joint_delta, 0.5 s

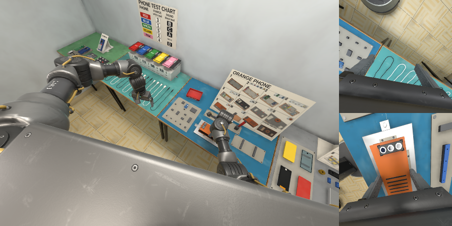R joints 16 -4 -14 74 38 -91 87, 502 -203 58, 0 0 -100, 93 -36 0, 75. L joints 71 37 -96 80 -70 -12 132, 533 314 169, 0 0 -100, 0 100 0, 110. Torso joints 945. Base. Camera 116 17 841, 50 13 -86, 26 -97 0

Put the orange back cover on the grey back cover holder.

R493515520520495488482490 L500500500500500500501500 B500500500
